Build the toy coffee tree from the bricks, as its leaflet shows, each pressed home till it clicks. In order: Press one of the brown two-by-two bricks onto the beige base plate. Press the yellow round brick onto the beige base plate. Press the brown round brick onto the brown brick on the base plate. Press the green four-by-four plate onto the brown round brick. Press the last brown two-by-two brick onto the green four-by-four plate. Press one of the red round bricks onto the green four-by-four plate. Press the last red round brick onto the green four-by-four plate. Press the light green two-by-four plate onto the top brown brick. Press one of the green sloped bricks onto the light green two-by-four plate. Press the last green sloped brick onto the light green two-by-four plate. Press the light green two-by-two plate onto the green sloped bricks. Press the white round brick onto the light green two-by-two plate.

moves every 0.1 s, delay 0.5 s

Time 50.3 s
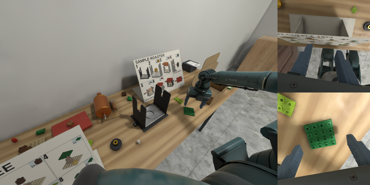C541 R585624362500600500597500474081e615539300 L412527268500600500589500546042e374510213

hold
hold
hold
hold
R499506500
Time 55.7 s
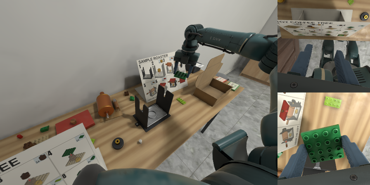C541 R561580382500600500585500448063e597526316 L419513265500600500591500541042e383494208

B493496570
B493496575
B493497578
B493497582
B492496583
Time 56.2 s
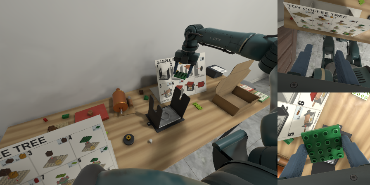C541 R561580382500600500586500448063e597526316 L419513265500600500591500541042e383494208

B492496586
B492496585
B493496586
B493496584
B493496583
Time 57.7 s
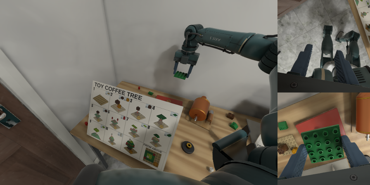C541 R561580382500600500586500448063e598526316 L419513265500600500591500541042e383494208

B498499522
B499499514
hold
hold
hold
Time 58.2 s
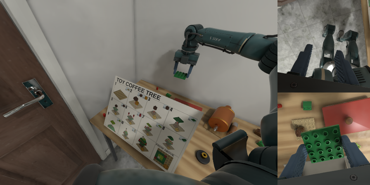C541 R561580382500600500586500448063e597526316 L419513265500600500591500541042e383494208

hold
hold
R499504501500501500500
R497510502500502500500
R494519504500503500500
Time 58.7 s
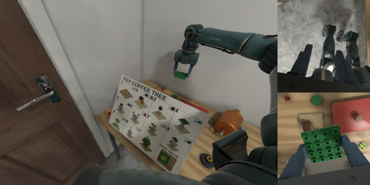C541 R561580382500600500586500448063e597526316 L419513265500600500591500541042e383494208

R490527507500505499500
R485535510501506499500
R482540512501506500500
R482542512500506500500
R483541511500506500500
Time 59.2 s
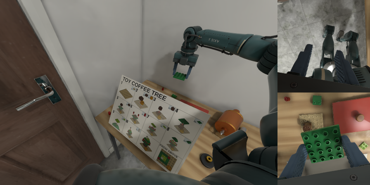C541 R560583383500600500585500447063e597526316 L419513265500600500591500541042e383494208

R486536510501505500500
R490530508501503500500
R494521505
R497514502500501500500
R499507501
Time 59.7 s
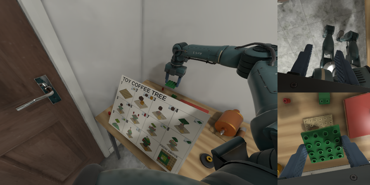C541 R552602388500600499578499438063e589532322 L419513265500600500591500541042e383494208

R500504500
hold
hold
hold
R497503499
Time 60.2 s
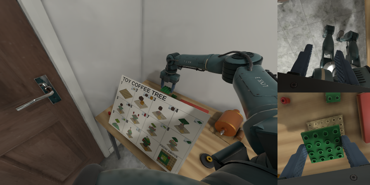C541 R548615391500600500575500434063e582539326 L419513265500600500591500541042e383494208

R494507497
R490512496
R489515495
R491516496e494502502
R495515497e495504502
R498511500e497503500
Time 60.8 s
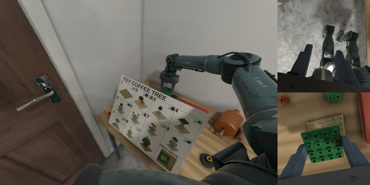C541 R548616390500600500575500434063e581540326 L419513265500600500591500541042e383494208

R500509500
R500506500
R500506500
R500507500
R500510500
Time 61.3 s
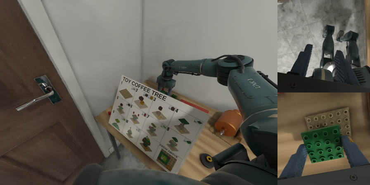C541 R544624388500600500575500434063e579542327 L419513265500600500591500541042e383494208

R500511500
R500510500
hold
hold
R500505500
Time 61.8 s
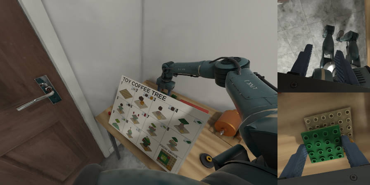C541 R543626389500600500575500434063e578544328 L419513265500600500591500541042e383494209

R500501499500500500511
R500500499
hold
hold
hold
R500499501
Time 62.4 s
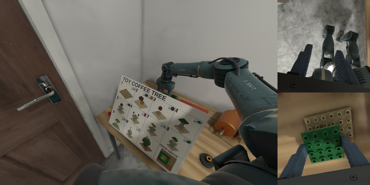C541 R543627389500600500575500434063e577544328 L419513265500600500591500541042e383494209

hold
hold
hold
R500498500 L499501500
R500495500 L498503499500501500500
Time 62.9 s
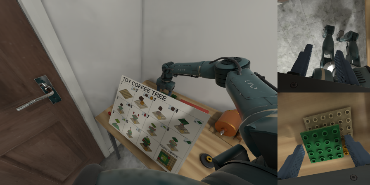C541 R543626388500600500575500434074e578544327 L419513265500600500591500541042e383494208

R501490499500501500500 L497505499500502500500
R503486498 L497505499500502500500
R510483495500504500500 L498504499500502500500
R518482491500507501475 L498503499
R530483485500511501500 L499502499500501500500
R538484480500514500500
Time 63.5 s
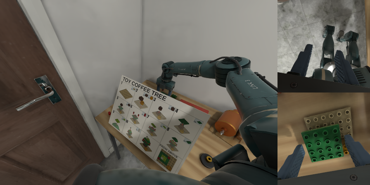C541 R543625388500600500575500434074e578543327 L418514264500600500591500540042e383494208

R543485477500517500500
R544486475499518500500
R546486474499518500500
R546486474499518500500
R545486474500518500500
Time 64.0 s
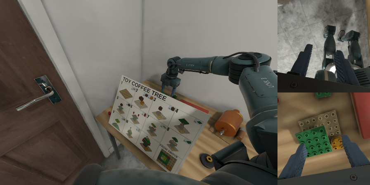C541 R551617385500600500568501427060e588538323 L417516264500600500593500538042e381496207

R546486474500518500500
R545486474500517500500
R546487473499518500500
R545487473499518500500
R545489473499518500500
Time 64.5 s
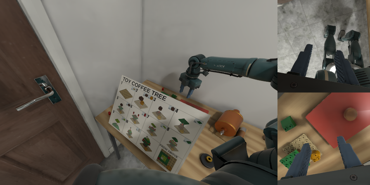C541 R574609372500600500542500409049e609536307 L417516264500600500593500537042e381496207

R545493473500518500500e513514464
R545499473500518500500e511515465
R545505472499518500500e508515468
R545509472499518500500e506512468
R545511472500519500500e504512470
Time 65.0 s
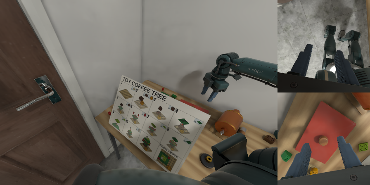C541 R598602358500600500511500401049e623540287 L417516264500600500593500537042e381496207

R545511471500519499500e503510472
R545511471500519499500e502508475
R546511472500519500500e501507478
R545511472500519500500e500506481
R545512472499518500500e499505484
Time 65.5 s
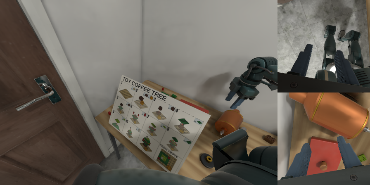C541 R622601344499600500478500403049e628547268 L417515264500600500593500537042e381496207

R544512473500518500500e499504487
R542513474500518500500e499504491
R536516477500517499500e499505494
R530520481500516499500
R522523486500514499500
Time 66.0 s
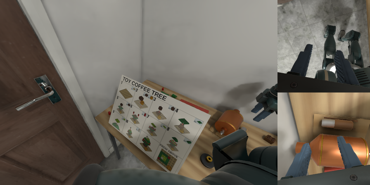C541 R646607329499600501445500416049e629551255 L417515264500600500593500537042e381496207

R515522491500510500500
R508518496500506500500
R504514499
R501508500500501499500
R500504500500501500500
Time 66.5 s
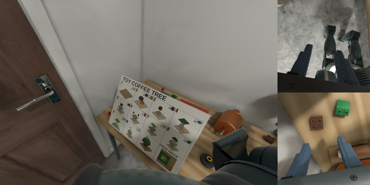C541 R666615316500600501422500438049e628554251 L417516264500600500593500537042e381496207

hold
hold
hold
R500507501
R500514502499499500500
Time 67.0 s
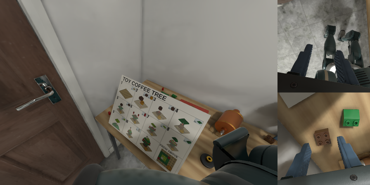C541 R671623314500600501416500446049e628555253 L417515264500600500593500537042e381496207

R500521503
R500523503e497509508
R500519501
R500513500
R500506500
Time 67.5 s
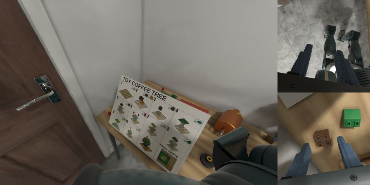C541 R671626314500600500415500447049e628555253 L417516264500600500593500537042e382496208

R500502500
hold
hold
R500500500
R500500500500499500460
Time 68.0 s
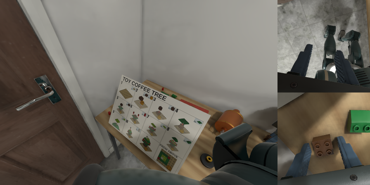C541 R671635315500600500416500446049e627559257 L417515264500600500593500537042e381496207

R500500500500499500460
R500500500500500500460
R500500500500500500464
hold
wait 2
R500497500 L499500499500501500500
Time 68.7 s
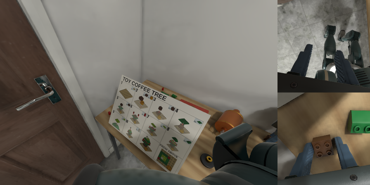C541 R671635315500600500416500446036e627559257 L417515264500600500593500537042e381496207

R500494500 L499500499500502500500
R499490500 L498500498500503500500
R498486501 L497500497500504500500e500500495
R494482501 L497500497500504500500e501499494
R489479501 L498500497500503500500
R483477503e500498486
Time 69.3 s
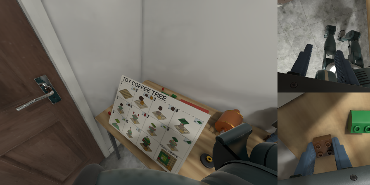C541 R671635315500600500416500446031e627559257 L417515264500600500593500537042e381496207

R477476505e500497486
R473474508e500496489
R470472511500500500500
R468470517
R466471520500499500500
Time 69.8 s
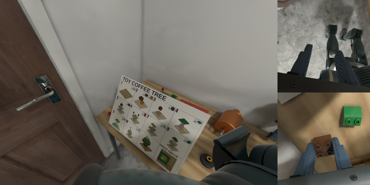C541 R668627315500600500416500446031e628556254 L416516263500600500595500531042e381496206

R464472524e501497512
R463474525
R464478524
R468483520500499500500
R478489514
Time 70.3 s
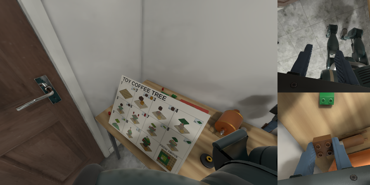C541 R654613320500600500416501446031e628553249 L416516262500600500595500531042e381496206

R486493509
R493497504
hold
hold
hold
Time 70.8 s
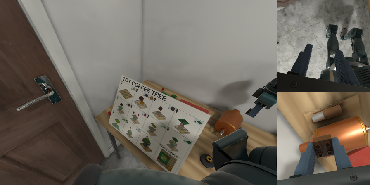C541 R636601332501600500417501444031e629551257 L416516262500600500595500531042e381496206

B502500505
B506501518
R500500501 B512503536
B518505552
B521506562
B520505560
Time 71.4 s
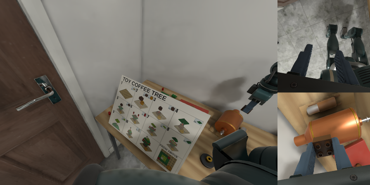C541 R632599334501600500417501444031e629550259 L416516262500600500595500531042e381496206

B517504552
B513503538
B506502519
hold
hold
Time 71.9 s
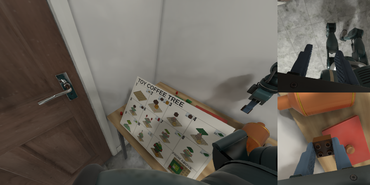C541 R632599334501600500417501444031e629550259 L416516262500600500595500531042e381496205

hold
hold
hold
hold
R496502503
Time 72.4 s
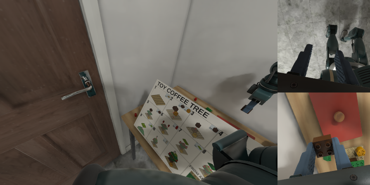C541 R632599334501600500417501444031e629549259 L416516262500600500595500531042e381496205

R489504507
R480508513
R472511519
R465514523
R460515526
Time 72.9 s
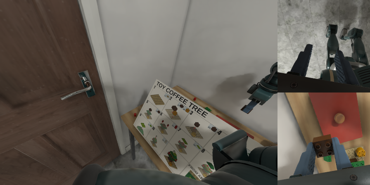C541 R632599334501600500417501444031e629550259 L416516262500600500595500531042e381496206

R457515527
R456514528
R457513528
R459512527
R465510524
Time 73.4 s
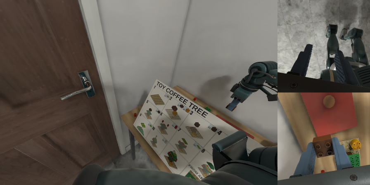C541 R618604343501600500417501444031e629547267 L416516262500600500595500531042e381496206

R473510519
R483509513
R492508506
R497506502
R499504500
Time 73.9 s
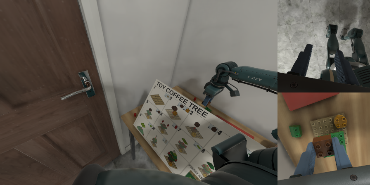C541 R596612357501600500417500444031e623540286 L416516262500600500595500531042e381496206

R500502500
hold
hold
hold
R500503500
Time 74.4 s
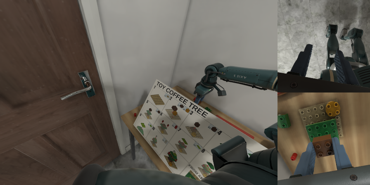C541 R590616362500600500417500444031e618539295 L416516262500600500595500531042e381496206

R500506500500499500500
R500510500
R500512500
R500511500e498499504
R500508500e499498503
R500506500e499499502
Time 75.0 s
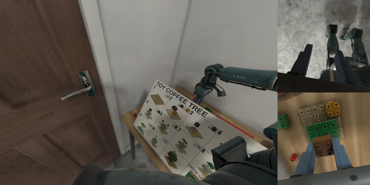C541 R590617362500600500417500444031e618539295 L416516262500600500595500531042e381496206

R501506500e500501502
R500507500e500502502
R500509500e499502502
R501510500
R501509500
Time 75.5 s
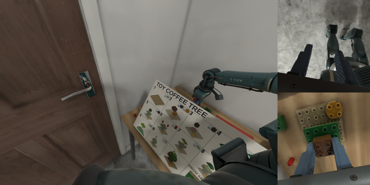C541 R590623362500600500417500443031e617539297 L416516262500600500595500531042e381497205

R501510500
hold
hold
R501505500
R501501500500499500511
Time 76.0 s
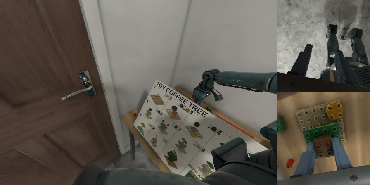C541 R590623362500600500417500444031e617539298 L416516262500600500595500531042e381497206

R501500500
R500499500500500500500
hold
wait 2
R500497500
R500493500
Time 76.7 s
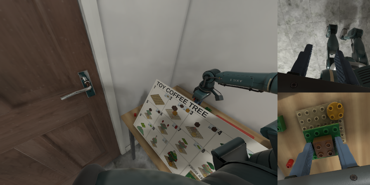C541 R590623361500600500418500443042e617539297 L416516262500600500595500531042e381496206

R499487500
R497481500500499500500
R491475500500495500500
R482470501500492500491
R472467502500488500500
R464465502500484500500
